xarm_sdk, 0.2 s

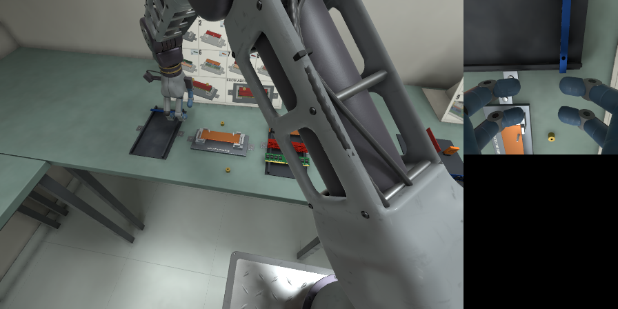R 762 455 57, 0 -1 -100, 100 0 0, 39, tips 18 -28 130, 18 27 130, -18 27 130, -18 -27 130. Camera 272 203 546, 58 10 -81, 17 -98 0
arm.set_servo_cartesian([762.4, 455.3, 57.0, -179.9, 0.3, 90.1])
arm.set_gripper_position(260)
arm.move_thumb(18.4, -27.7, 129.9)
arm.move_index(18.4, 26.9, 130.2)
arm.move_middle(-18.4, 26.8, 130.4)
arm.move_ring(-18.4, -27.1, 130.5)

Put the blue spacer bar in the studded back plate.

arm.set_servo_cartesian([779.6, 496.7, 51.6, -180.1, 0.1, 90.1])
arm.set_gripper_position(258)
arm.move_thumb(18.4, -26.9, 130.0)
arm.move_index(18.4, 27.1, 130.1)
arm.move_middle(-18.4, 26.9, 130.3)
arm.move_ring(-18.4, -27.2, 130.4)
